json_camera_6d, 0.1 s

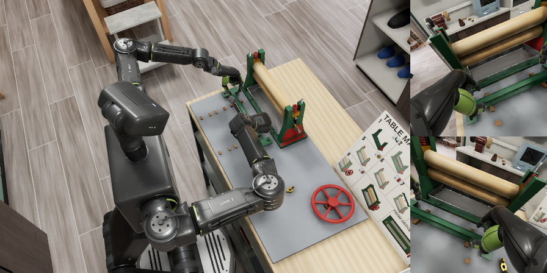R 204 -43 1486, -4 27 96, 91 -38 14, 17, tips 15 24 124, 15 69 125, 6 43 74, -10 40 66, -21 39 60. L 128 -197 1602, 24 77 59, -92 38 -13, 17, tips 15 -24 124, 15 -69 125, 6 -43 74, -10 -40 66, -22 -39 59. Base. Camera 1310, -11 -56 -82
{"right": {"position": [0.204, -0.043, 1.486], "rotation": [-0.403, -0.886, 0.228, 0.914, -0.379, 0.143], "gripper": 0.017, "thumb": [0.015, 0.024, 0.124], "index": [0.015, 0.069, 0.125], "middle": [0.006, 0.043, 0.074], "ring": [-0.010, 0.040, 0.066], "little": [-0.021, 0.039, 0.060]}, "left": {"position": [0.128, -0.197, 1.602], "rotation": [0.326, 0.508, -0.797, -0.915, 0.381, -0.131], "gripper": 0.017, "thumb": [0.015, -0.024, 0.124], "index": [0.015, -0.069, 0.125], "middle": [0.006, -0.043, 0.074], "ring": [-0.010, -0.040, 0.066], "little": [-0.022, -0.039, 0.059]}, "base": [0.000, 0.000, 0.000]}

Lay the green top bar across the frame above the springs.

{"right": {"position": [0.206, -0.040, 1.490], "rotation": [-0.404, -0.886, 0.229, 0.914, -0.380, 0.143], "gripper": 0.017, "thumb": [0.015, 0.024, 0.125], "index": [0.015, 0.069, 0.126], "middle": [0.006, 0.043, 0.074], "ring": [-0.010, 0.040, 0.066], "little": [-0.021, 0.039, 0.060]}, "left": {"position": [0.129, -0.193, 1.607], "rotation": [0.326, 0.508, -0.797, -0.915, 0.381, -0.131], "gripper": 0.017, "thumb": [0.015, -0.024, 0.124], "index": [0.015, -0.069, 0.125], "middle": [0.006, -0.043, 0.074], "ring": [-0.010, -0.040, 0.066], "little": [-0.022, -0.039, 0.059]}, "base": [0.000, 0.000, 0.000]}
